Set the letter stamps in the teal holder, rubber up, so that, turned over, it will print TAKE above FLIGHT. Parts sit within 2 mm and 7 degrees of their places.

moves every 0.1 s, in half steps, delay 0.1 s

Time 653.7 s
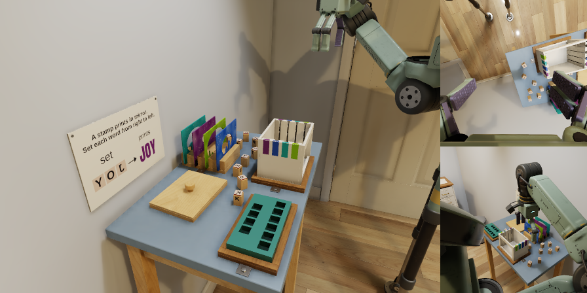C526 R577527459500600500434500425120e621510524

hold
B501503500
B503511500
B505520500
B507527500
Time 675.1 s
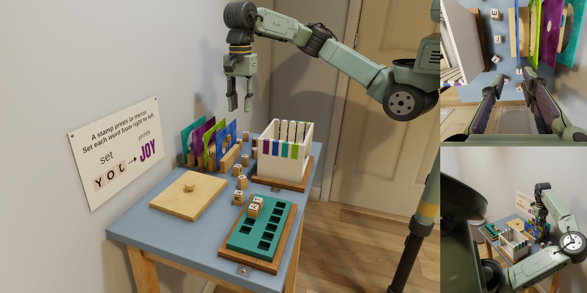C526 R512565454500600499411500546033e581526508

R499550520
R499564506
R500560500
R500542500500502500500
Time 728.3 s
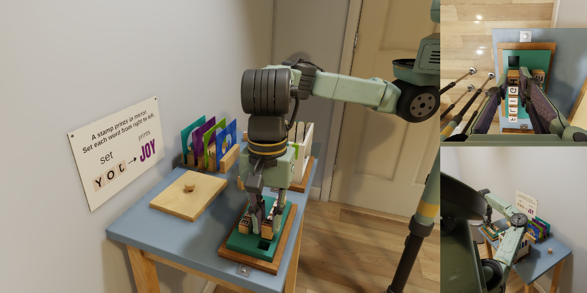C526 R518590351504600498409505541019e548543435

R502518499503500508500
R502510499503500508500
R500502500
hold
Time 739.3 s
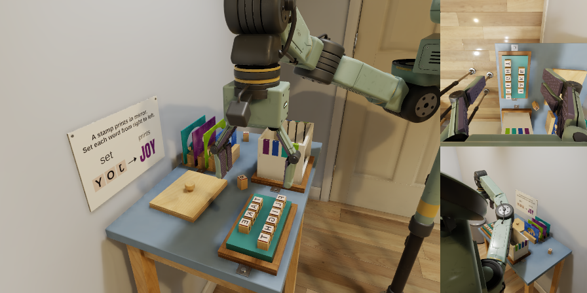C526 R511561346500600499409500542105e556529419

hold
hold
hold
hold
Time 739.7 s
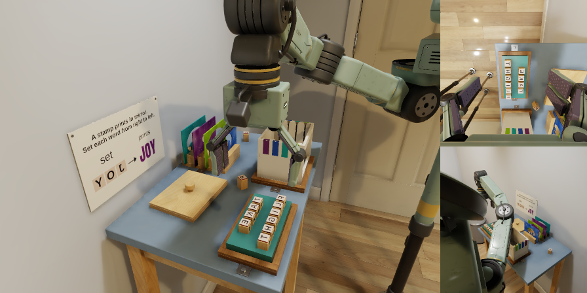C526 R511561346500600499409500542110e556529419

hold
hold
hold
hold
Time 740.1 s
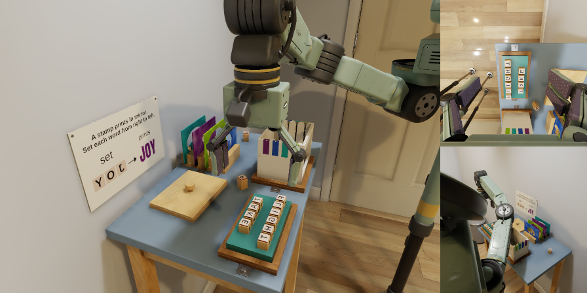C526 R511561346500600499409500542110e556529419

done
